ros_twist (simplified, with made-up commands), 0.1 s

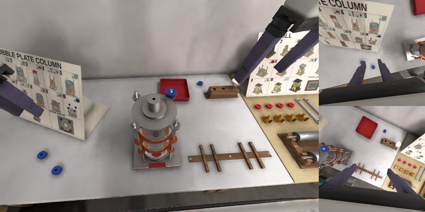R 403 -279 318, 13 4 -99, 26 -96 0, 120. L 386 333 236, 10 -2 -99, -11 -99 0, 46. Base. Head -4 51. Camera 146 -5 522, 63 -4 -78, -7 -100 0

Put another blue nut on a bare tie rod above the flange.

right_twist: {linear: {x: 0.000, y: 0.000, z: 0.000}, angular: {x: 0.00, y: 0.00, z: 0.00}}
right_gripper: {position: 0.120}
left_twist: {linear: {x: -0.044, y: 0.150, z: -0.225}, angular: {x: 0.00, y: 0.14, z: 0.51}}
left_gripper: {position: 0.046}
cmd_vel: {linear: {x: 0.000, y: 0.000}, angular: {z: 0.00}}
head: {pan: 0.00, tilt: 0.00}
